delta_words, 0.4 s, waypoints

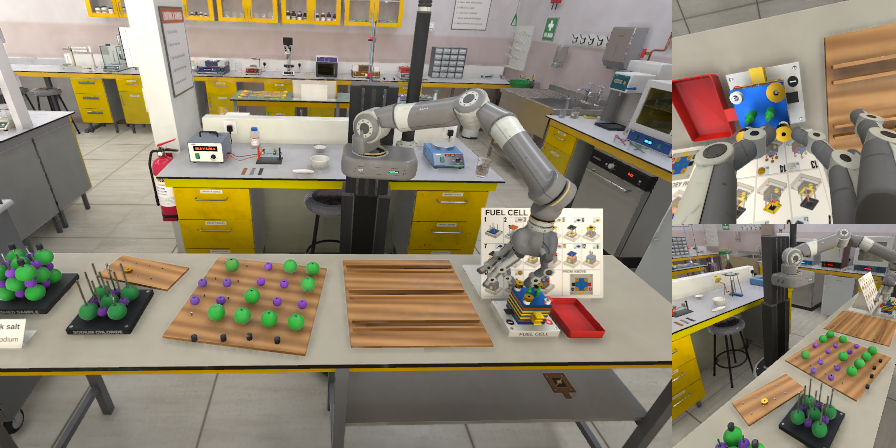R 548 643 841, 0 100 0, -98 0 18, 19, tips 0 -23 175, 30 95 176, 0 20 178, -30 102 174. Base. Camera 775, 2 49 87, 100 -3 0

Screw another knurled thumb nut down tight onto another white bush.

R down 2 ccw 3 close 15t500503499i500500500m500494498r500503498 B500500500
